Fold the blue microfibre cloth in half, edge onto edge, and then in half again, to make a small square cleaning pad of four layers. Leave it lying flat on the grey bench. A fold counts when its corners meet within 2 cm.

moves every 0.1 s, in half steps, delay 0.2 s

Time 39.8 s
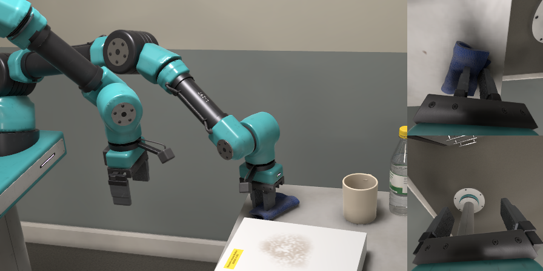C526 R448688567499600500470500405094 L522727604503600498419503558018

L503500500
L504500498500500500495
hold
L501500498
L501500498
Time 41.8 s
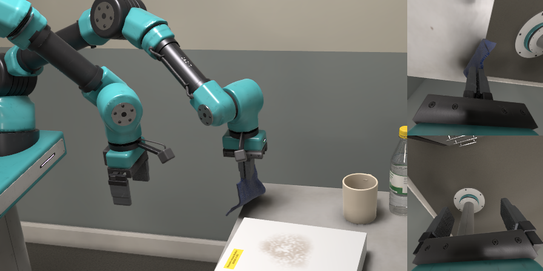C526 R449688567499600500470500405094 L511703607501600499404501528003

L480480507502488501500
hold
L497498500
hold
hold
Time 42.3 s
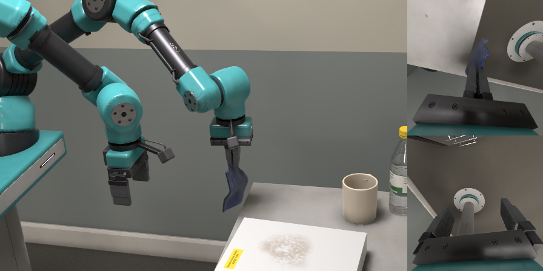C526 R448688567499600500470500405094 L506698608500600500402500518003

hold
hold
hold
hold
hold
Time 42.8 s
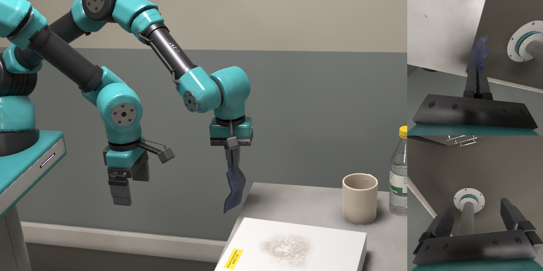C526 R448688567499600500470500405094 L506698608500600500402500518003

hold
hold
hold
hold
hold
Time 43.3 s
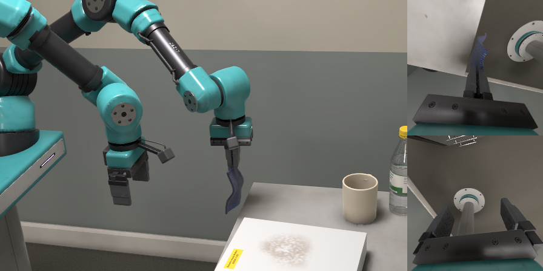C526 R448688567499600500470500405094 L506698608500600500402500518003

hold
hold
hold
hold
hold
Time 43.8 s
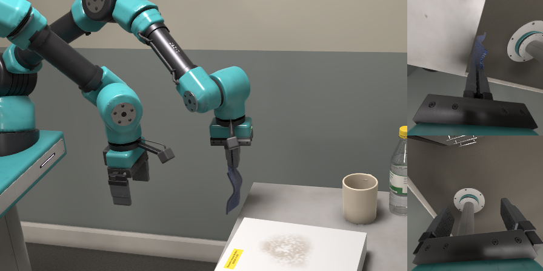C526 R448688567499600500470500405094 L506698608500600500402500518003

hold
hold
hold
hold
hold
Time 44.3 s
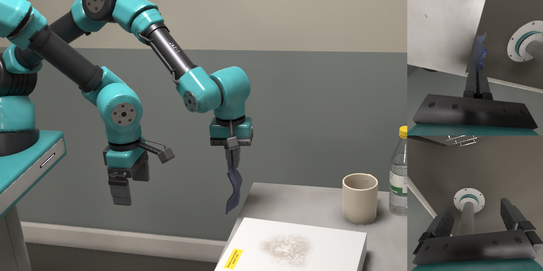C526 R448688567499600500470500405094 L506698608500600500402500518003

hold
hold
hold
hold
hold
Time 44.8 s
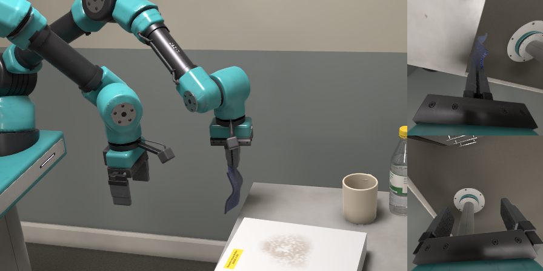C526 R448688567499600500470500405094 L506698608500600500402500518003

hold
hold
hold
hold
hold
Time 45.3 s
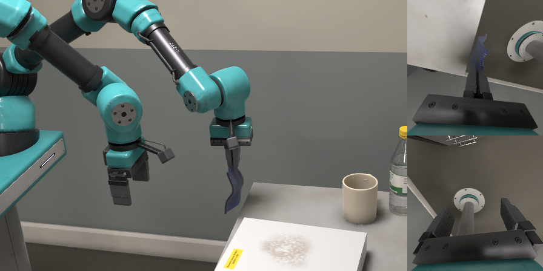C526 R448688567499600500470500405094 L506698608500600500402500518003

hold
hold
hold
L508504499
L519510494
L534520491501498498500
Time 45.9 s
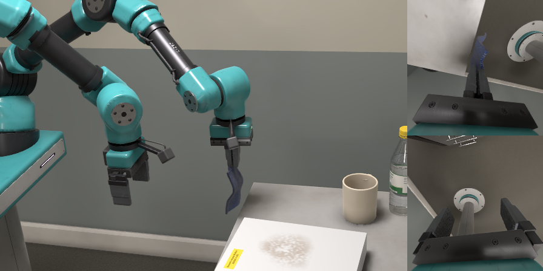C526 R448688567499600500470500405094 L507698608500600500402500518003

L548524489502498497500
L558524489502500494500
L561522489498500489500
L553518490496500479500
L543516493495500471500
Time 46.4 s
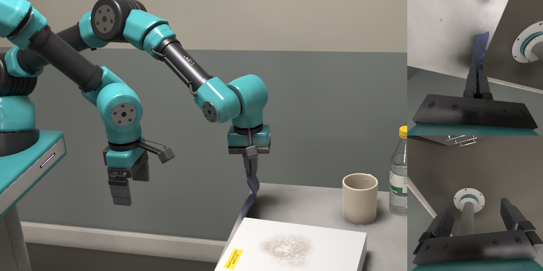C526 R448688567499600500470500405094 L520704605505600501402504518003

L536518492495498466500
L529522495494498465500
L522524497494500465500
L513524500493500467500
L501522498493502470500
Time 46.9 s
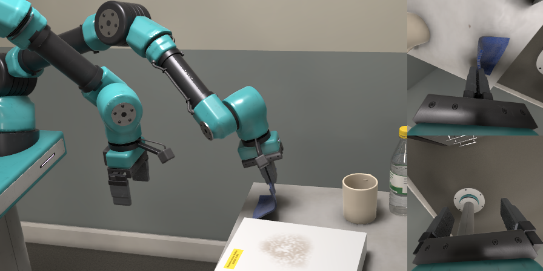C526 R449688567499600500470500405094 L530710604534594497407534516003

L496518499495502474500
L492518501495500476500
L483514502493500477500
L478510503493502477500
L478508503494502481500
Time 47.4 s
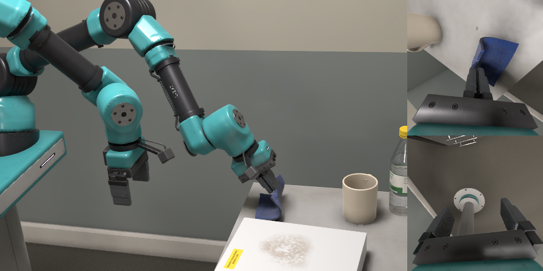C526 R448688567499600500470500405094 L528715604556583493419556514003

L483506502496500485500
L492502501497500490500
hold
L499500502
hold
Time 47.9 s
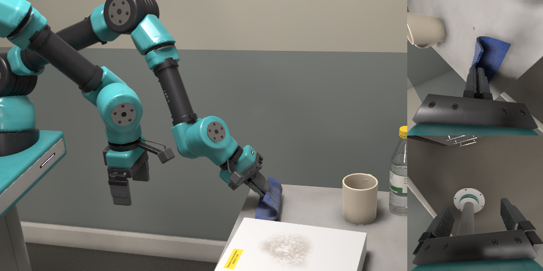C526 R449688567499600500470500405094 L524716604565575490426566513003

L500500500
hold
L494504501501502496500
L487508500499504492500
L479514502497506488500
L478520503495506484500
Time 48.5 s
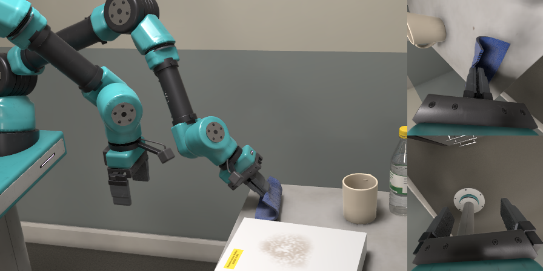C526 R448688567499600500470500405094 L523717605566574489427567514003

L480528503497506488500
L487532500498504493500
L494526501
L500516500
L500508500
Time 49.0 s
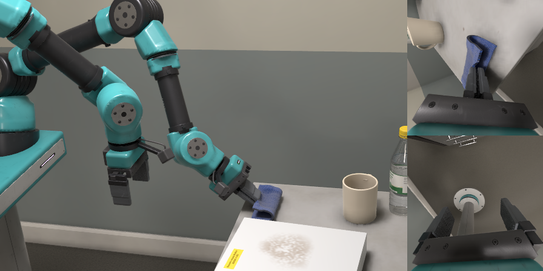C526 R449688567499600500470500405094 L518724605573567484435574515003

hold
hold
hold
L504496498500500500513
L507494498
L506492499
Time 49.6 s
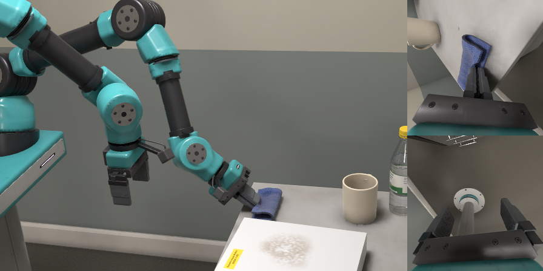C526 R449688567499600500470500405094 L518725605573567484435574515003

L500492500
L489488504499494502500
L482482507496486505503
L486480502494478508500
L491484496490470510503
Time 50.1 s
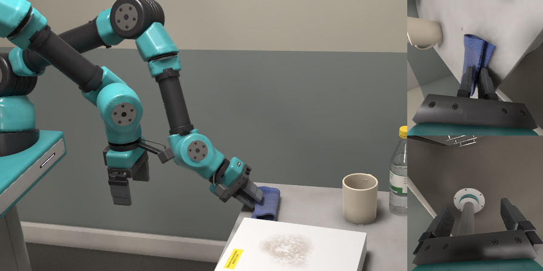C526 R448688567499600500470500405094 L518722605573567486434574512019

L496488492489466512500
L500492490488466513504
L503496490489468512500
L504496488489468512503
L505496486489466512500
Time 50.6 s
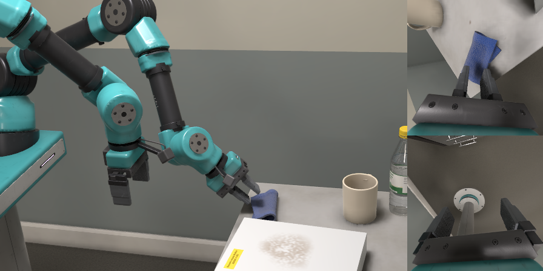C526 R449688567499600500470500405094 L516719604567574499427566484026

L506496485489466512503
L508498486489466512500
L507500488489468512503
L508500486489468512500
L508500486489466512500
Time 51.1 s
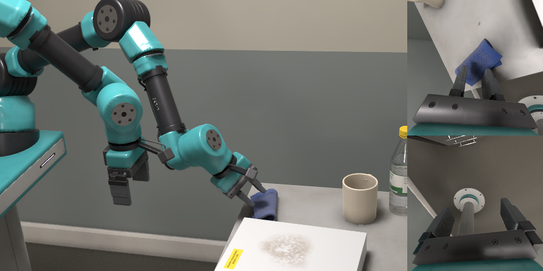C526 R448688567499600500470500405094 L518718600557582511430555454035

L506500485489466512500
L509502484489468512500
L510504483489468512500
L510504483489468512500
L509504484488466513500
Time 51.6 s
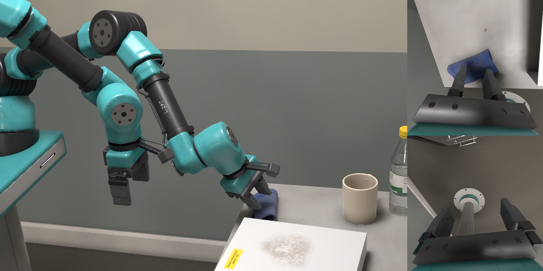C526 R449688567499600500470500405094 L521718596543589517443541428035

L511506486488466513500
L511508486489468512500
L510508487490468510500
L507506490491474508500
L505504494494482508500
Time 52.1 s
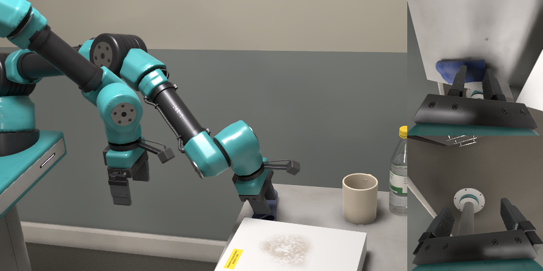C526 R448688567499600500470500405094 L524720592526595517466526410035

L502502497498490503500
hold
L501498498500500500500
hold
L500500500
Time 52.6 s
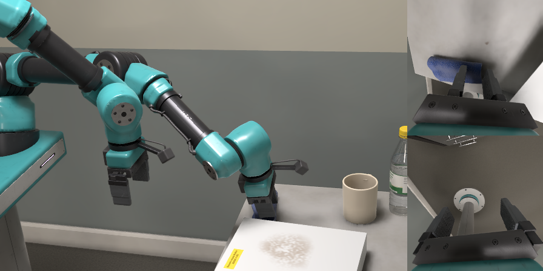C526 R449688567499600500470500405094 L525721590520597516476521405035

L500500500500502500500
L502496501500508500500
L500494503500516503500
L496490505501526506500
L494490508500534507500
